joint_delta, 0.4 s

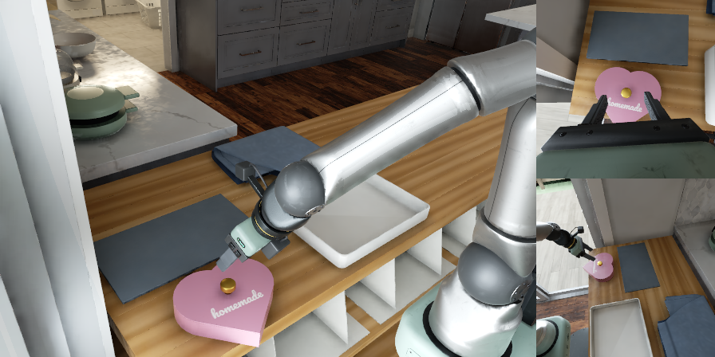R joints 10 3 -21 124 -37 38 76, 372 -299 153, 8 -50 -86, -99 -16 0, 66. Torso joints 463. Base. Camera 741 166 695, -57 -62 -54, -76 64 6

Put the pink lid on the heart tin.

R496483505489509530488500 B500500500
